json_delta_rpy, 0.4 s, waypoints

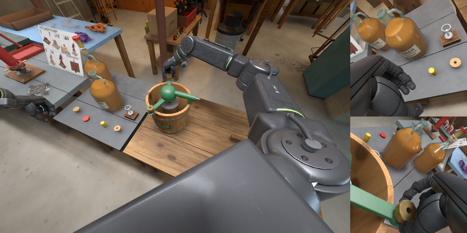R 629 -243 269, 1 2 -100, 64 77 2, 11, tips 5 23 105, 22 55 106, 5 37 58, -9 35 52, -18 34 47. L 562 299 313, -22 8 -97, -88 42 23, 23, tips 13 -21 105, 18 -56 106, 4 -57 106, -11 -57 103, -23 -59 92. Base. Camera 119 -31 691, 50 -25 -83, -44 -90 0

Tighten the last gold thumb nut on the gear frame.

{"right": {"position": {"x": 0.1, "y": -0.4, "z": 1.6}, "rotation": {"roll": -0.5, "pitch": 0.7, "yaw": -0.3}, "grip": 0.00, "thumb": {"thumb_x": 12.8, "thumb_y": 11.4, "thumb_z": -4.0}, "index": {"index_x": -7.5, "index_y": -11.6, "index_z": -4.0}, "middle": {"middle_x": 0.0, "middle_y": 0.0, "middle_z": -0.7}, "ring": {"ring_x": 0.0, "ring_y": 0.0, "ring_z": -0.3}, "little": {"little_x": 0.4, "little_y": 0.0, "little_z": -0.4}}, "left": {"position": {"x": -0.2, "y": 0.3, "z": 0.0}, "rotation": {"roll": -0.3, "pitch": -0.2, "yaw": -0.1}, "thumb": {"thumb_x": 0.0, "thumb_y": 0.9, "thumb_z": -0.7}, "middle": {"middle_x": -0.6, "middle_y": 0.2, "middle_z": -0.1}, "ring": {"ring_x": -0.1, "ring_y": -0.6, "ring_z": 0.1}, "little": {"little_x": -0.2, "little_y": 0.2, "little_z": 0.0}}, "base": {"forward": 0.0, "left": -0.1, "turn_left": 0.0}}
